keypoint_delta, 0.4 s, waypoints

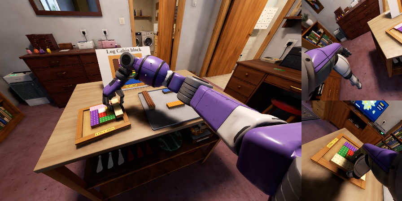R -174 326 385, 1 100 -2, -89 0 -47, 28, tips 14 24 124, 23 67 126, 6 67 125, -11 43 55. L -482 131 -20, 0 100 0, 58 0 -81, 96, tips 15 12 123, 21 -106 124, 4 -106 125, -12 -107 122. Base. Head -35 37. Camera 377, 0 61 79, 100 0 0

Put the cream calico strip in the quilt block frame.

R498502499480500490507498504t502528491i498485496m500486495r500500500 L500500500 B500500500
